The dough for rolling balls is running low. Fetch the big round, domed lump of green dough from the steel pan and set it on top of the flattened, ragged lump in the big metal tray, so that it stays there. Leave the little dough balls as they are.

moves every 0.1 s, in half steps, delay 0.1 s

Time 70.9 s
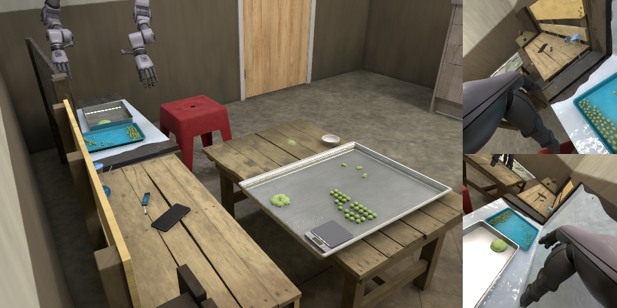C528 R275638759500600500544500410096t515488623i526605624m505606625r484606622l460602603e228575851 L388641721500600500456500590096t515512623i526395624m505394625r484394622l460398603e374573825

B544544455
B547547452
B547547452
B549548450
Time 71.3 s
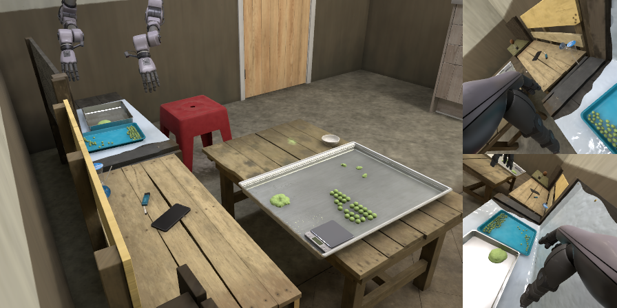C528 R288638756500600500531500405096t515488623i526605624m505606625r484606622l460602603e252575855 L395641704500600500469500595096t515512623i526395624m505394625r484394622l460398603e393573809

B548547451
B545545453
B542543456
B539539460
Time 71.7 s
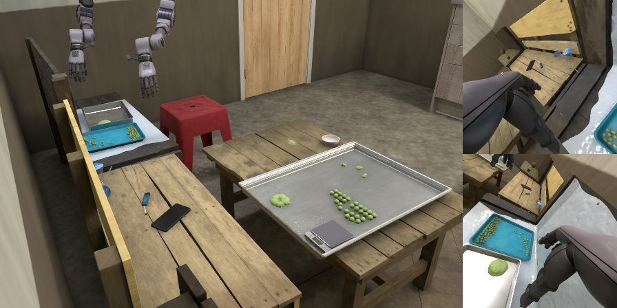C528 R300638751500600500517500401096t515488623i526605624m505606625r484606622l460602603e280575855 L398641684500600500483500599096t515512623i526395624m505394625r484394622l460398603e412573788

B535535464
B529529470
B523525475
B516518482
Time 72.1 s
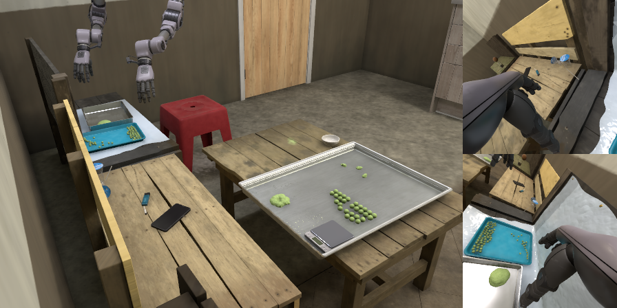C528 R308638747500600500506500400096t515488623i526605624m505606625r484606622l460602603e300575852 L398641670500600500494500600096t515512623i526395624m505394625r484394622l460398603e424573771

B511512488
hold
hold
hold
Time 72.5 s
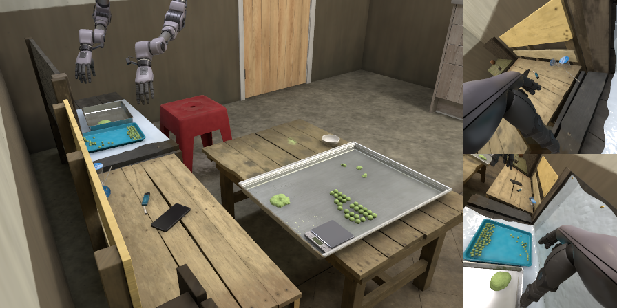C528 R311638746500600500503500400096t515488623i526605624m505606625r484606622l460602603e307575850 L398641666500600500497500600096t515512623i526395624m505394625r484394622l460398603e428573765

hold
hold
hold
hold
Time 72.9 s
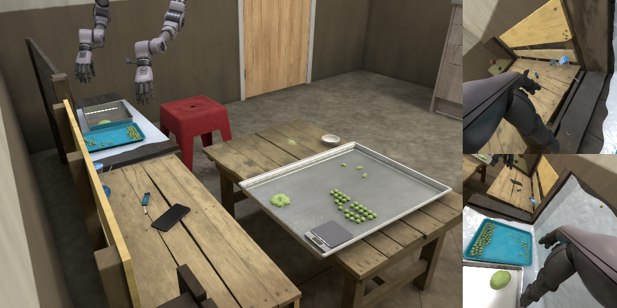C528 R310638746500600500503500400096t515488623i526605624m505606625r484606622l460602603e307575850 L398641666500600500497500600096t515512623i526395624m505394625r484394622l460398603e428573765

hold
hold
R500512500500506500500
R500526503500514500500
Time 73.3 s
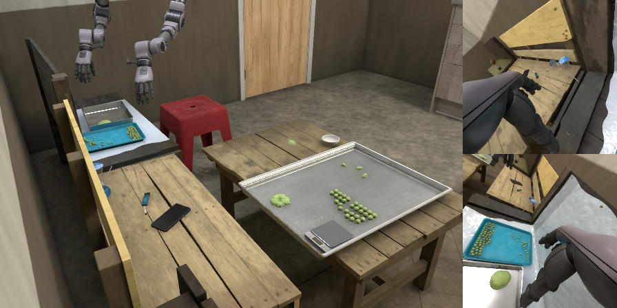C528 R310638746500600500503500400096t515488623i526605624m505606625r484606622l460602603e307575850 L398641666500600500497500600096t515512623i526395624m505394625r484394622l460398603e428573765

R502542503500522500500
R502554503500530500500
R504562505500534500500
R502564506500534500500
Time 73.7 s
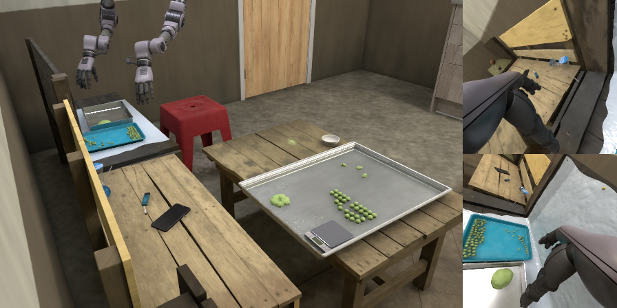C528 R310649747500600500484500401096t515488623i526605624m505606625r484606622l460602603e317579850 L398641666500600500497500600096t515512623i526395624m505394625r484394622l460398603e428573765

R502564506498536501500
R502564506500536503500
R504564505500534500500
R501564504500534500500
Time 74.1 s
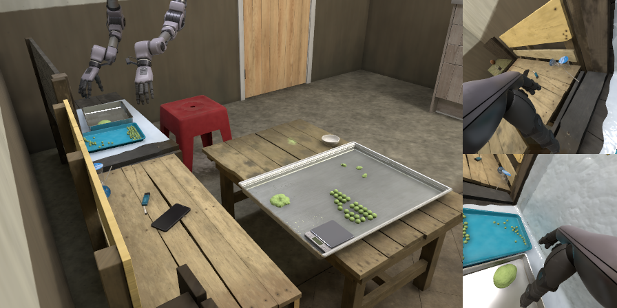C528 R311663748500600500458500409096t515488623i526605624m505606625r484606622l460602603e329583846 L398641666500600500497500600096t515512623i526395624m505394625r484394622l460398603e428573765

R501564504498534501500
R502564506500536500500
R504564505500536500500
R502562503500534500500
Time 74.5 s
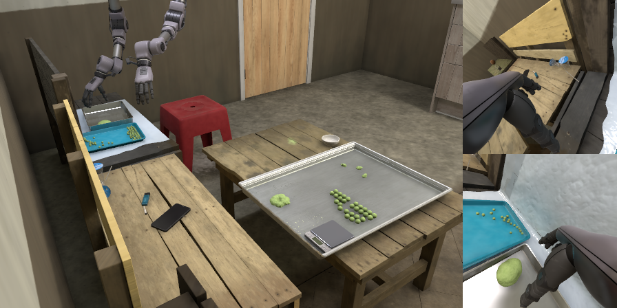C528 R311677750500600500436500423096t515488623i526605624m505606625r484606622l460602603e334587839 L398641666500600500497500600096t515512623i526395624m505394625r484394622l460398603e428573765

R501560504500534500500
R499554506500532500500
R501540504500522500500
R501526502500514500500
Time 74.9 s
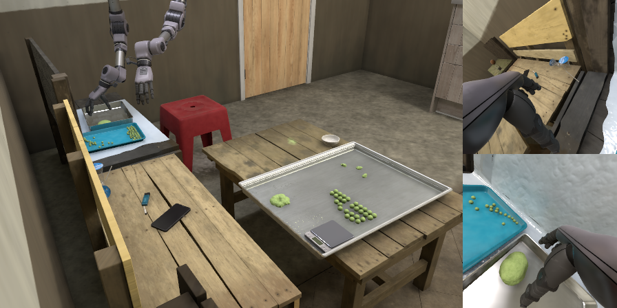C528 R312689750500600500420500441096t515488623i526605624m505606625r484606622l460602603e337590829 L398641666500600500497500600096t515512623i526395624m505394625r484394622l460398603e428573765

R500510500
R500502500500502500500
R500500500
hold
R503506498t500502501i500499501m500498500r500498500l500499501
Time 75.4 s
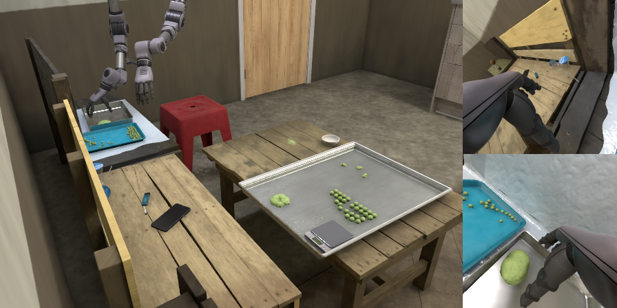C528 R312692751500600500417500444096t515488623i526605624m505606625r484606622l460602603e337590825 L398641666500600500497500600096t515512623i526395624m505394625r484394622l460398603e428573765

R512532483t500505501i500495501m500495500r500495500l501496502
R519560469t500508501i499492501m500492500r501492500l501494503
R518564468t500509501i499492500m500490500r501491500l501493503
R512552480t500510500i500495498m500489500r501490500l501494503
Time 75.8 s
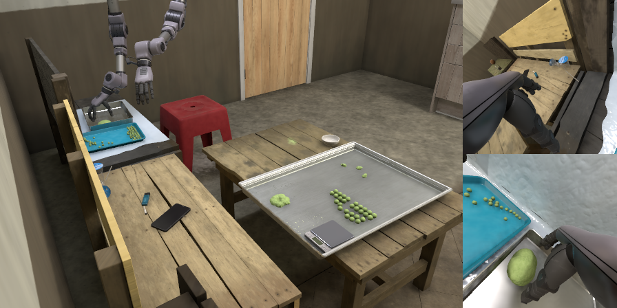C528 R314699747500600500417500444091t515493624i525597627m505601625r484601622l461598605e338591815 L398641667500600500497500600096t515512623i526395624m505394625r484394622l460398603e428573765

R505534496t500510500i500497498m500489500r501490500l501494502
R500518503t500511500i500496499m500490500r501489500l502493502
Rt500511500i499493500m500489500r501490500l502492501
Rt500505500i499490500m500495500r500495500l502493501
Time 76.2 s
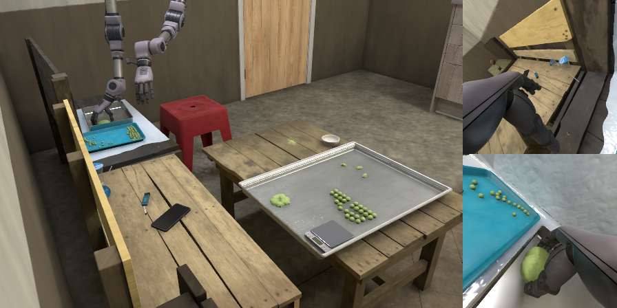C528 R316707745500600500417500444071t515504624i525592625m505589625r486587622l463589609e337591802 L398641666500600500497500600096t515512623i526395624m505394625r484394622l460398603e428573765

Rt500499500i499494500m500495500r500497500l501495500
Ri499495500m500495500
Rt500502500i500499500m500499500r500498500l500498500
Rt500508500i500497500r500498500l500498500
R502502503t500513500i500495500m500499499
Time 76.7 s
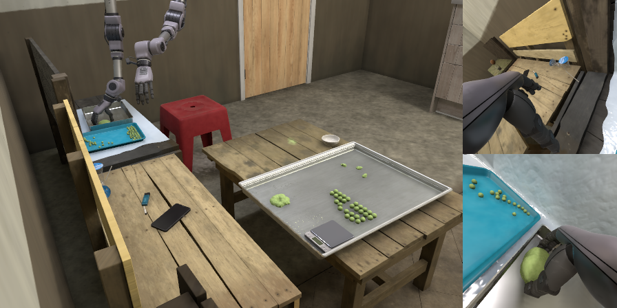C528 R315707744500600500417500444066t515503624i524585625m505584625r486581622l465581609e336591801 L398641666500600500497500600096t515512623i526395624m505394625r484394622l460398603e428573765

Rt500515500i499493500m500496499
Rr500498500l500499500
Rt501512500i499493500m500495500r500497500l500498500
Rt501511499m500494500r500497500l501497500
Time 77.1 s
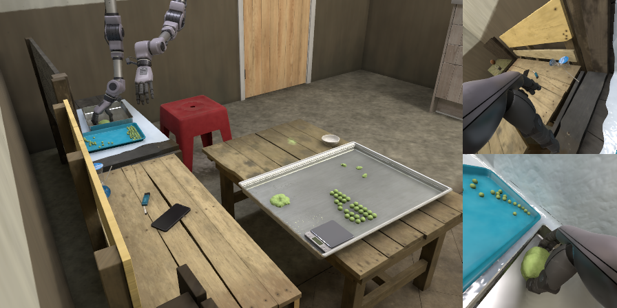C528 R316707745500600500417500444057t515511624i524582625m505584625r486579622l465579609e337591801 L398641666500600500497500600096t515512623i526395624m505394625r484394622l460398603e428573765

Rt501511499i499493499r500497500
Rt501511499i499493499m500494500r500497500l501497500
R498498501t500509499r500496500l501497500
R498482501t500506500i500496500r500496500
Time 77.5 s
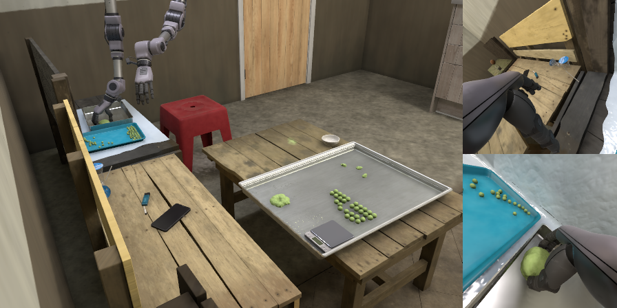C528 R316707745500600500417500444050t515514624i523579625m505580625r487577622l466576609e337591801 L398641666500600500497500600096t515512623i526395624m505394625r484394622l460398603e428573765

R500462500t500505500r500496500l501498500
R502438499t500504500l500498500
R503414498t500503500i500498500
R508402494t500503500
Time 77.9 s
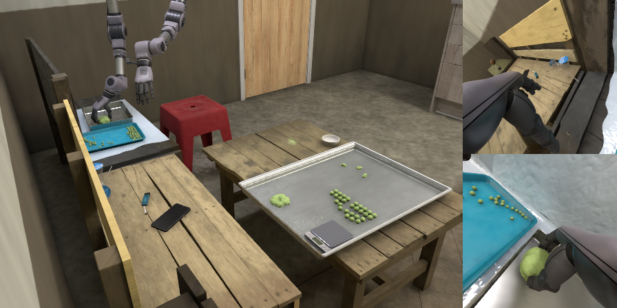C528 R316699745500600500417500444049t515514625i523578625m505578625r487573622l466573609e339592813 L398641666500600500497500600096t515512623i526395624m505394625r484394622l460398603e428573765

R511406488t500503500
R513422487t500503500
R510446490i500499500
R505472493
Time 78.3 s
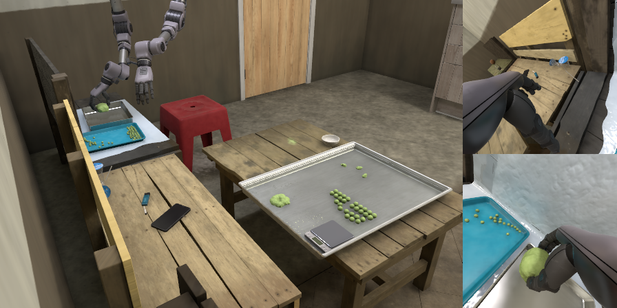C528 R318680743500600500417500444050t515512625i523578625m505578625r487573622l467572609e343590827 L398641666500600500497500600096t515512623i526395624m505394625r484394622l460398603e428573765

Rt500503500
hold
hold
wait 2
B502501501
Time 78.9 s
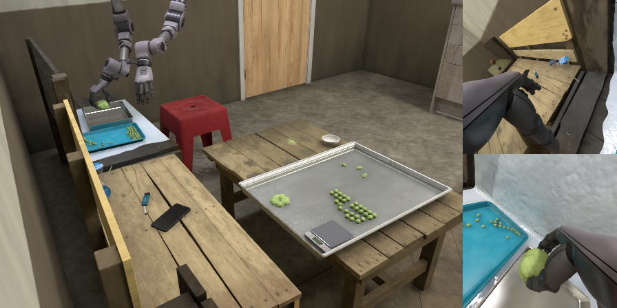C528 R319676742500600500417500444051t515512625i523578625m505578625r487573622l467572609e344589828 L398641666500600500497500600096t515512623i526395624m505394625r484394622l460398603e428573765

B506502503
B511504505
B517506507
Rm500499500 B521507509
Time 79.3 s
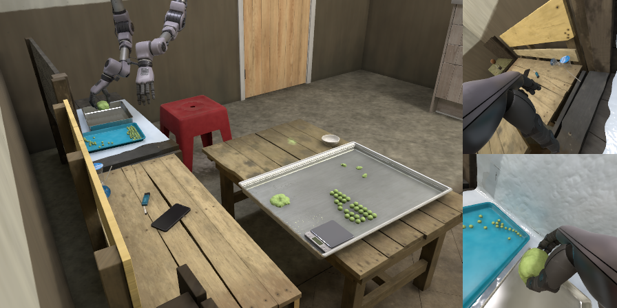C528 R320676740500600500418500443051t515512625i523578625m505578625r487573622l467572609e345589825 L400641664500600500496500600096t515512623i526395624m505394625r484394622l460398603e430573763

B525509511
B530511513
B534512514
B539513516
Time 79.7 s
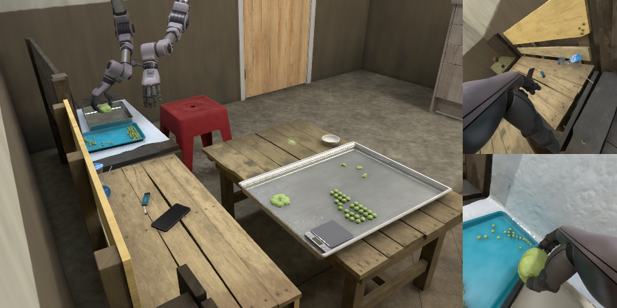C528 R327676726500600500419500441051t515512625i523578625m505578625r487573622l467572609e350589812 L410641654500600500493500600096t515512623i526395624m505394625r484394622l460398603e436573753

B542515518
B546517520
B550518522
B553519523
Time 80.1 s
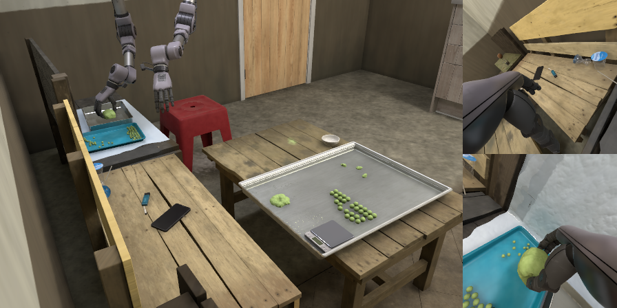C528 R340676705500600500423500436051t515512625i523578625m505578625r487573622l467572609e358589792 L426641637500600500487500599096t515512623i526395624m505394625r484394622l460398603e447573737

B557521524
B559522525
B561522526
R501500502 B563523527
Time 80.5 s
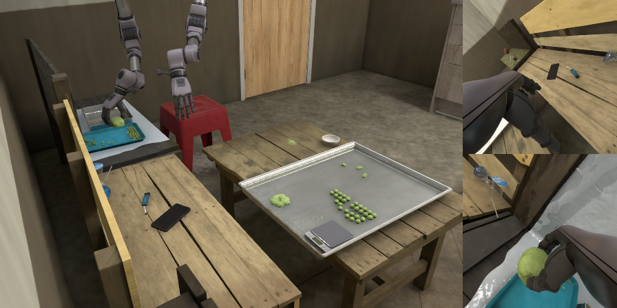C528 R359676677500600500428500431051t515512625i523578625m505578625r487573622l467572609e370589765 L450641615500600500480500598096t515512623i526395624m505394625r484394622l460398603e463573718

B565524528
B566525529
B567525530
B569526530
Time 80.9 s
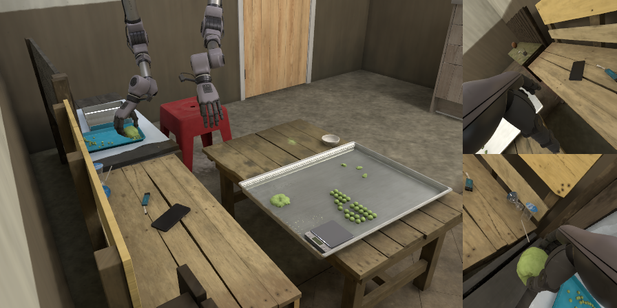C528 R383676647500600500434500425051t515512625i523578625m505578625r487573622l467572609e387589736 L479641593500600500472500596096t515512623i526395624m505394625r484394622l460398603e484573696

B569526529
B570526530
B569526530
B570526530
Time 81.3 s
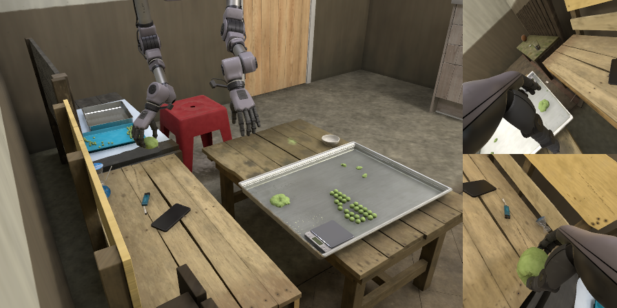C528 R412676617500600500441500419051t515512625i523578625m505578625r487573622l467572609e407589706 L513641572500600500463500593096t515512623i526395624m505394625r484394622l460398603e508573675

B567525529
B567525529
B564524528
B563523527
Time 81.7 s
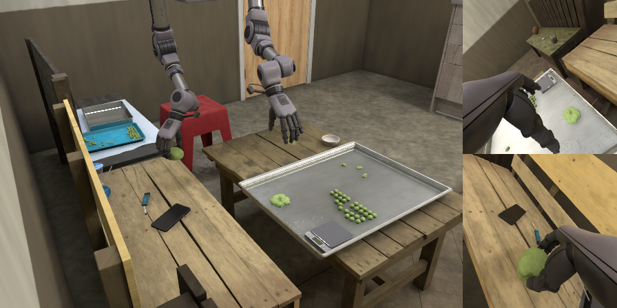C528 R444676589500600500449500414051t515512625i523578625m505578625r487573622l467572609e431589678 L548641554500600500455500589096t515512623i526395624m505394625r484394622l460398603e534573657

B561522526
B558521525
B556521524
B554520523
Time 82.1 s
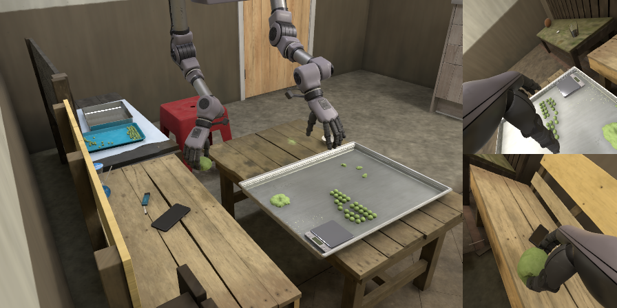C528 R474676568500600500456500410051t515512625i523578625m505578625r487573622l467572609e454589655 L580641541500600500448500585096t515512623i526395624m505394625r484394622l460398603e558573642

B550518522
B545516520
B543515519
B540514517
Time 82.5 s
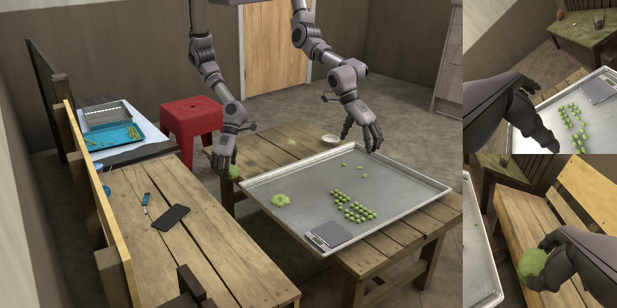C528 R497676553500600500461500408051t515512625i523578625m505578625r487573622l467572609e474589638 L605641533500600500443500582096t515512623i526395624m505394625r484394622l460398603e578573632

B535513515
B531511513
B526509511
B521507509
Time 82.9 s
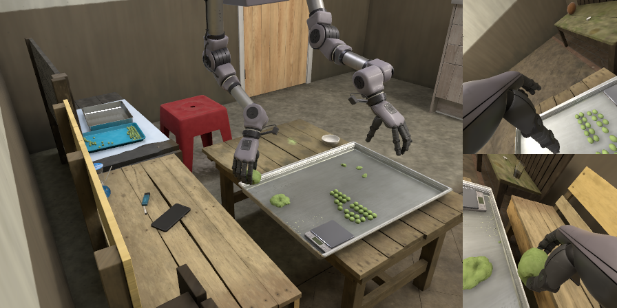C528 R519676542500600500466500406051t515512625i523578625m505578625r487573622l467572609e489589626 L628641528500600500438500579096t515512623i526395624m505394625r484394622l460398603e594573625

B516506507
B511504505
B507503503
hold
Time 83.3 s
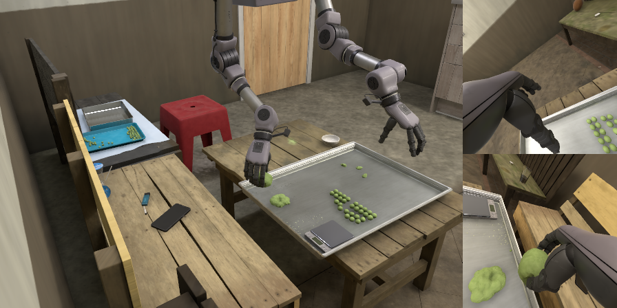C528 R528676537500600500468500405051t515512625i523578625m505578625r487573622l467572609e496589621 L637641526500600500436500577096t515512623i526395624m505394625r484394622l460398603e601573622

hold
hold
hold
hold
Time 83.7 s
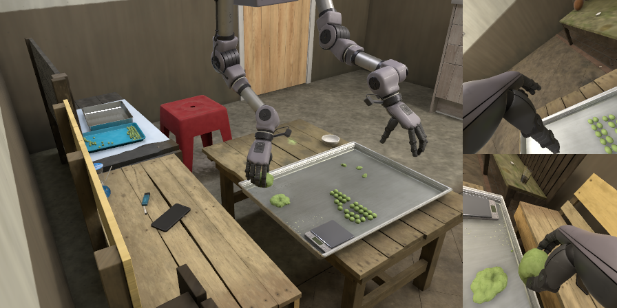C528 R528676537500600500468500405051t515512625i523578625m505578625r487573622l467572609e497589621 L638641526500600500436500577096t515512623i526395624m505394625r484394622l460398603e601573622

R516512506
R534526513
R558544523
R570558527
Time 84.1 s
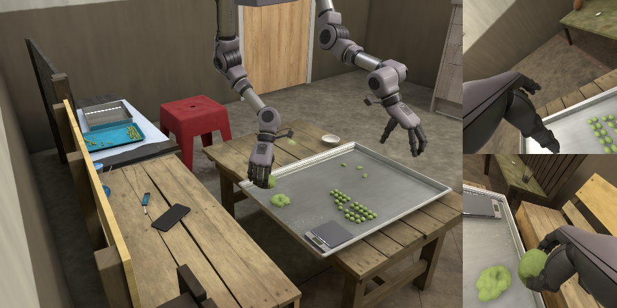C528 R532679539500600500468500405051t515512625i523578625m505578625r487573622l467572609e500590620 L638641526500600500436500577096t515512623i526395624m505394625r484394622l460398603e601573622

R556568521
R532570511
R510554502
R500534500
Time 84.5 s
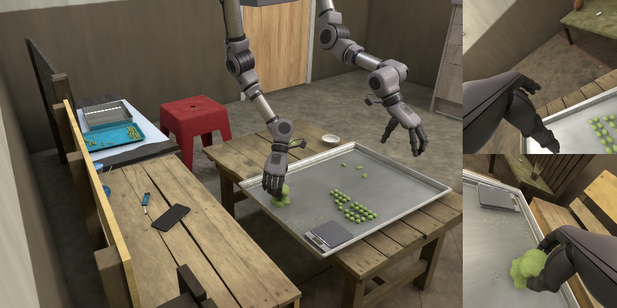C528 R543692543500600500468500405051t515512625i523578625m505578625r487573622l467572609e512591611 L638641526500600500436500577096t515512623i526395624m505394625r484394622l460398603e601573622

R500516500
hold
hold
hold
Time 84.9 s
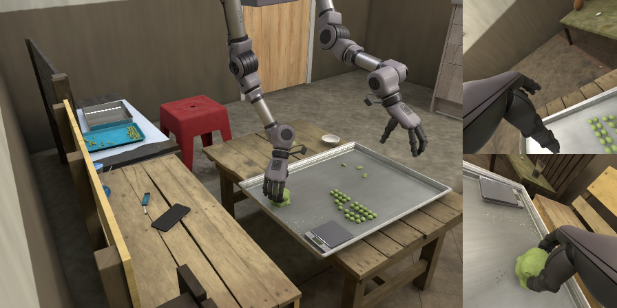C528 R544698543500600500468500405051t515512625i523578625m505578625r487573622l467572609e514591606 L638641526500600500436500577096t515512623i526395624m505394625r484394622l460398603e601573622

R498500502t500501500i500501500m500501500r500502500l500502500
R498496502t500491501i501511502m500512501r499514502l498512500
Rt500480499i502521500m500524500r498523502l495522497
R500494500t500478498i502522499m500524500r498522500l495522495
R500480500i501513498r498518498l497514496
